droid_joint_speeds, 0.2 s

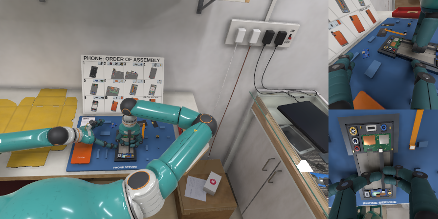R joints 98 78 -69 121 94 -86 161, 440 -225 19, 0 -1 -100, -9 -100 1, 2, tips 0 -11 129, 12 7 130, -12 8 130. L joints 87 43 -66 115 -144 43 -58, 502 -126 37, 42 -76 -49, -90 -39 -17, 126, tips 0 74 146, 12 -74 147, -12 -74 147. Torso joints 402. Base. Camera -247 -166 849, 73 -21 -65, -19 -98 11

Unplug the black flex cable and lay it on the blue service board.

[0.08, 0.03, 0.06, -0.01, 0.11, -0.09, -0.02, 1.00, 0.000, 0.009, -0.001, 0.000, -0.010, -0.002, 0.000, 0.000, 0.000, 0.00, 0.00, 0.00, 0.00, 0.00, 0.00, 0.00, 0.00, 0.000, 0.000, 0.000, 0.000, 0.000, 0.000, 0.000, 0.000, 0.000, 0.000, 0.000, 0.000, 0.00]
